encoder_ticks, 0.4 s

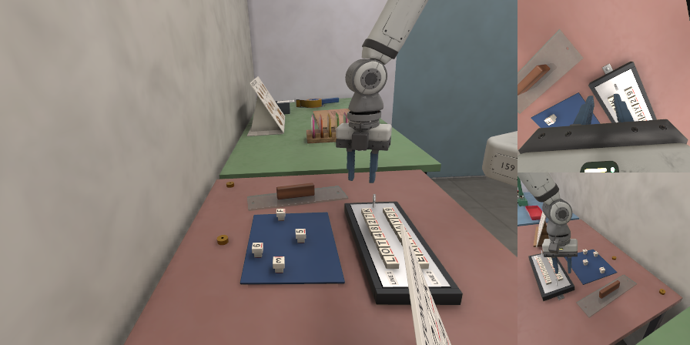R joints 21 30 121 0 29 -64, 476 -160 106, 0 0 -100, -68 73 0, 36. Torso joints 540. Base. Camera 894 394 397, -27 -89 -37, -94 32 -9
2287,2395,3423,2045,2375,1324,36,540,0,0,2048

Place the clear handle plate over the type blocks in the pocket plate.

2376,2481,3244,2047,2464,1636,36,540,0,0,2048
